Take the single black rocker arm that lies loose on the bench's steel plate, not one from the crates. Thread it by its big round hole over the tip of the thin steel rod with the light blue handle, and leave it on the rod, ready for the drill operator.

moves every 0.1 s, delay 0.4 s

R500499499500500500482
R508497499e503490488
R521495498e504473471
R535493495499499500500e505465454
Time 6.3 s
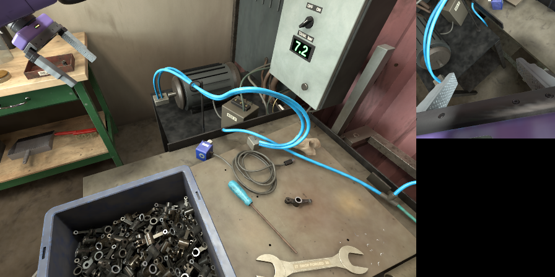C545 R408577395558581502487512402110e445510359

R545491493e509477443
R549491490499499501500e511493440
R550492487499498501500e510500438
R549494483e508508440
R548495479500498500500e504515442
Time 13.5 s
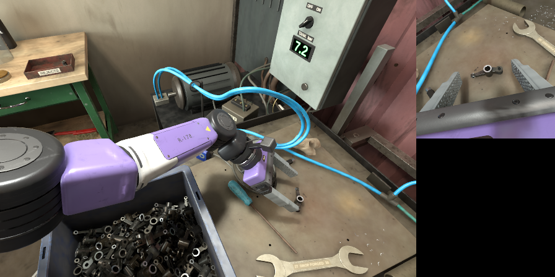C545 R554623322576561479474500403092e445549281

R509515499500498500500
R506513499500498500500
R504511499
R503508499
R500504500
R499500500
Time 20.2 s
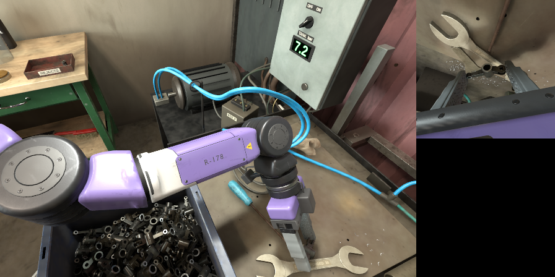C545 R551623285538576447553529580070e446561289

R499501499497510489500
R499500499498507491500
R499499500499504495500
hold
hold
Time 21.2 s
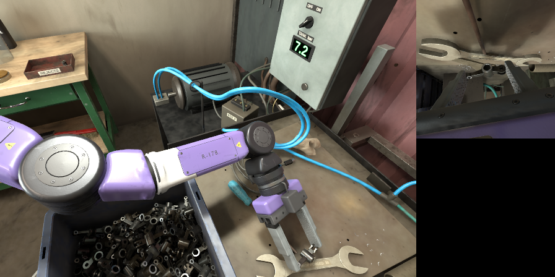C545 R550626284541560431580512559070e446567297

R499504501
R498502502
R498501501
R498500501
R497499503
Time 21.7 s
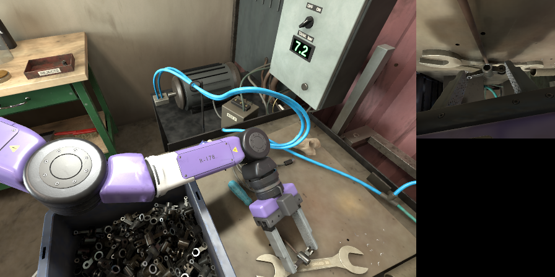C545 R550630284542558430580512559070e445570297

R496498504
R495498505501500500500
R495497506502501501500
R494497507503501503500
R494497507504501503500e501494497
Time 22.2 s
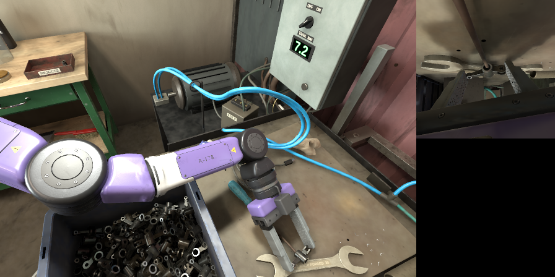C545 R549631285542558431580512559070e445571298

R495498506504501503500
R496498503
hold
hold
hold
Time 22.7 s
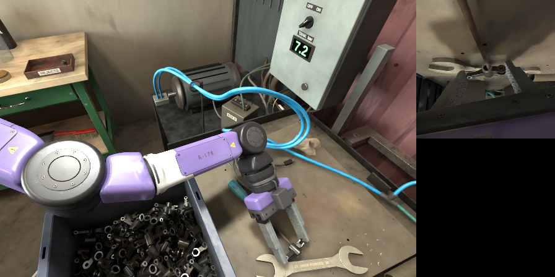C545 R546631288539563433580512559070e445570297

hold
R497499503502500501500
R494499507503500502500
R492498509504500503500
R491498510505501503500
R490499511506501503500
R490500513506501502500
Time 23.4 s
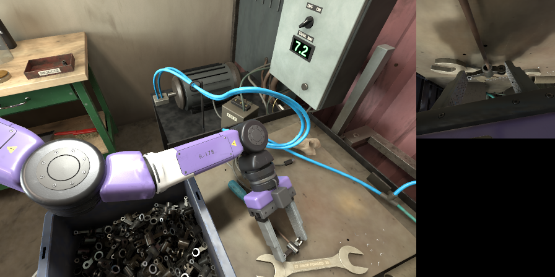C545 R545631289538566435580512559070e445569297

R491500512506501500500
R492501510506500498500
R493501507506500497500
R494501506505500497500
R496501503503500498500
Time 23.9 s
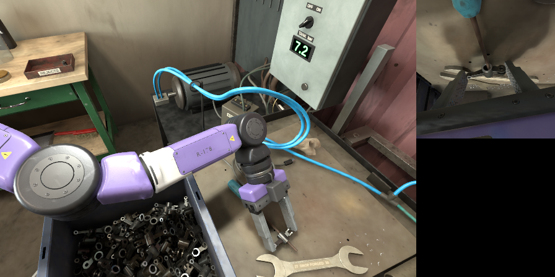C545 R541631295534574441580511559070e444570295

R498500501502500498500
hold
hold
hold
R499498500500500500518
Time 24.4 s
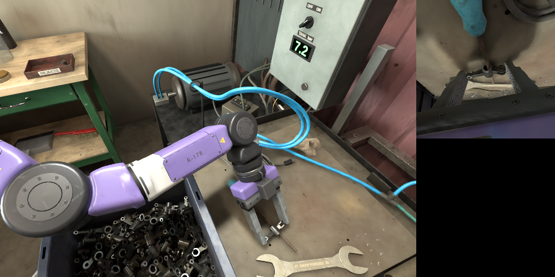C545 R538633299537577448580502559070e441573290

hold
hold
hold
R500492500
R499481500e503490495
R499469500e504485493
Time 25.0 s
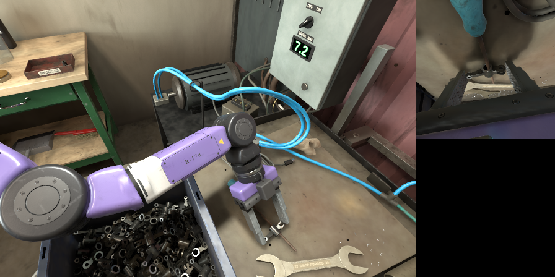C545 R538633299537578449580500559082e440574289

R499461500501500501500e505482493
R499459501502500501500e506482494
R499464500e505484495
R499475500501500501500
R499488500
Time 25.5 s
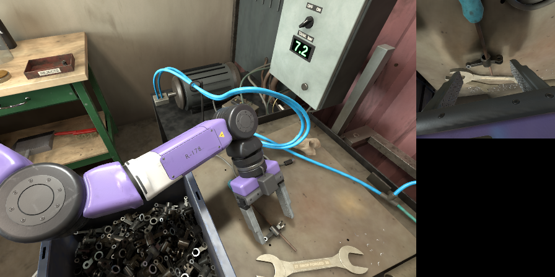C545 R538625299538577449580500559088e441570287

R499496500
hold
hold
hold
hold
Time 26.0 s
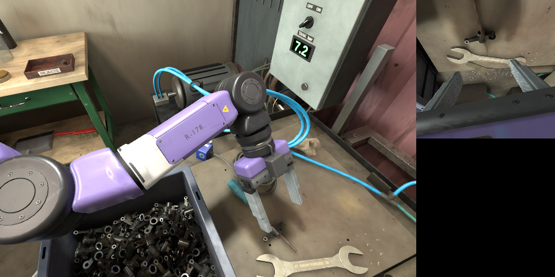C545 R538610300536579451580500560088e443563285

hold
hold
hold
hold
hold
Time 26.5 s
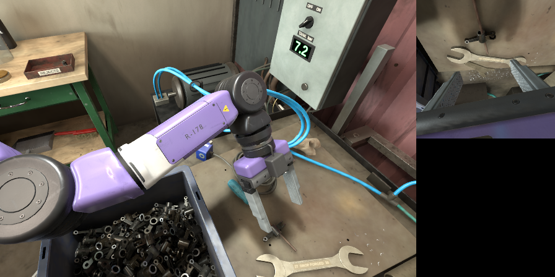C545 R538610300536579451580500559088e443563285

hold
hold
hold
hold
hold
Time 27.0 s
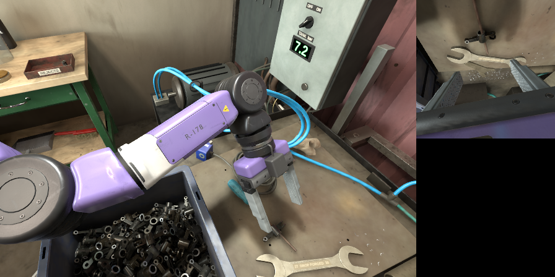C545 R538610300536579451580500559088e443563285

done
